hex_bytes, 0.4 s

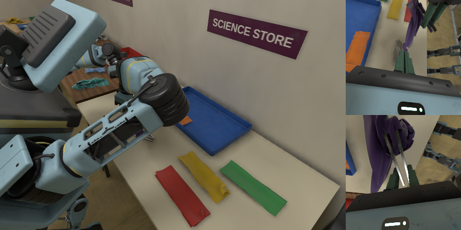R -181 511 662, -13 99 8, -44 1 -90, 22. L -208 486 832, 43 66 -61, -82 0 -58, 2. Base. Camera 714, 1 62 79, 100 -2 0

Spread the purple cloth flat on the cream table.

80380180480E7FC83CE027FD80A8088077F67F7FFF800800800
